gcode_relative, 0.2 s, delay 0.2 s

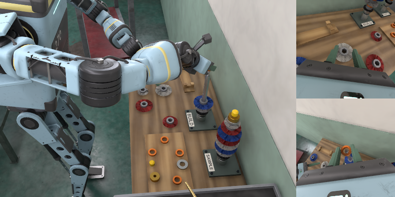R 626 -100 310, 62 49 -61, 63 -78 0, 32. L 463 112 58, 65 -43 -62, -54 -84 1, 43. Base. Camera 412 -938 971, -1 71 -70, 100 -1 -2

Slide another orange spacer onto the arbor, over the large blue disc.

T1 G91 G1 X-0.1 Y1.0 Z-26.1 A0.0 B0.0 C0.0 S0.0
T2 G91 G1 X3.4 Y-3.3 Z-6.1
